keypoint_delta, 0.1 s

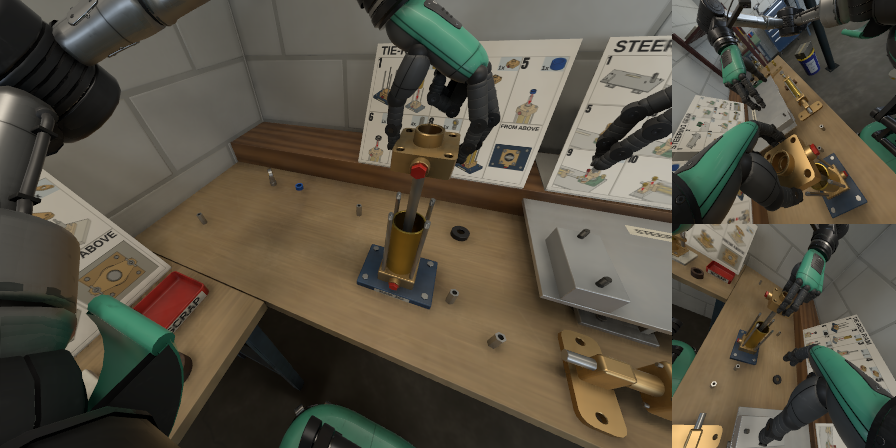R 317 135 176, 0 100 1, -72 0 69, 96, tips 15 -12 123, 24 105 124, 6 106 125, -10 40 66, -22 39 60. L 105 136 267, -2 100 0, -92 -1 39, 65, tips 15 -6 124, 23 -86 126, 6 -87 125, -10 -43 56, -22 -42 51. Base. Head 24 36. Camera 1256, -5 71 71, 100 7 0

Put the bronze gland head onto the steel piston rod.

R500500499t500500500m499500500r500500501l500500500 L500509500512501493485501504t503452488i499524497m499524495r500501500l501500500 B500500500
